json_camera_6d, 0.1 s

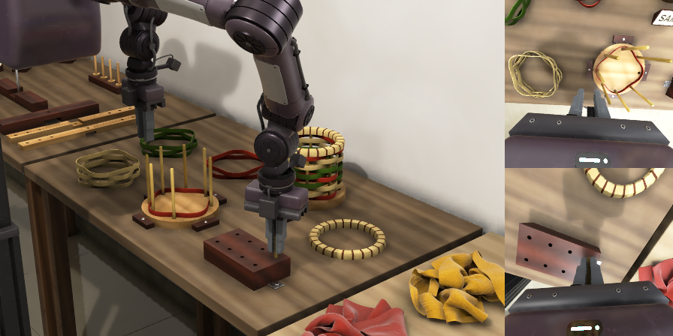R 45 147 1595, 1 92 39, 91 16 -39, 6. L -238 -76 1880, 2 92 39, 60 30 -74, 18. Base. Camera 821, -1 -92 -39
{"right": {"position": [0.045, 0.147, 1.595], "rotation": [0.424, -0.356, 0.833, 0.906, 0.161, -0.392], "gripper": 0.006}, "left": {"position": [-0.238, -0.076, 1.880], "rotation": [0.801, -0.244, 0.547, 0.599, 0.303, -0.741], "gripper": 0.018}, "base": [0.000, 0.000, 0.000]}

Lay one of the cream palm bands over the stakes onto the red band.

{"right": {"position": [0.045, 0.147, 1.594], "rotation": [0.424, -0.354, 0.833, 0.906, 0.158, -0.394], "gripper": 0.000}, "left": {"position": [-0.273, -0.085, 1.916], "rotation": [0.795, -0.245, 0.554, 0.606, 0.302, -0.736], "gripper": 0.018}, "base": [0.000, 0.000, 0.000]}
